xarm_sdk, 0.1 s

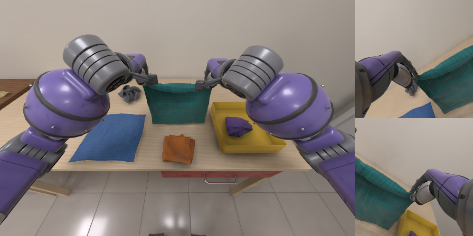R 545 -110 1056, 43 0 -90, 90 1 43, 0, tips 16 44 122, 21 57 125, 4 54 124, -12 51 121. L 543 114 1069, 42 0 -91, -91 0 -42, 0, tips 15 -43 121, 20 -58 124, 4 -57 124, -12 -55 122. Base. Head 0 48. Camera 172 0 1292, 67 0 -74, 0 -100 0
right.set_servo_cartesian([544.9, -110.1, 1056.3, 154.8, 0.1, 90.5])
right.set_gripper_position(0)
right.move_thumb(15.9, 43.7, 122.3)
right.move_index(21.3, 57.5, 125.3)
right.move_middle(3.9, 54.3, 124.1)
right.move_ring(-12.3, 51.4, 121.3)
left.set_servo_cartesian([543.2, 114.4, 1069.3, -155.1, -0.1, -89.9])
left.set_gripper_position(0)
left.move_thumb(15.1, -42.8, 121.4)
left.move_index(20.4, -57.7, 124.1)
left.move_middle(4.2, -57.5, 123.6)
left.move_ring(-12.4, -55.0, 121.7)
base.move(0.0, 0.0, 0.0)
head.move(0.1, 48.0)

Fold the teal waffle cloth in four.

right.set_servo_cartesian([536.9, -110.1, 1072.3, 154.8, 0.1, 90.5])
right.move_thumb(17.0, 52.7, 119.2)
right.move_index(20.9, 49.0, 122.2)
right.move_middle(4.2, 52.5, 122.9)
left.set_servo_cartesian([534.2, 114.4, 1085.3, -155.0, 0.0, -89.9])
left.move_thumb(16.1, -49.2, 119.0)
left.move_index(20.1, -51.7, 122.0)
left.move_middle(4.2, -56.9, 124.0)
left.move_ring(-12.4, -54.9, 121.7)
base.move(-0.1, 0.0, 0.0)
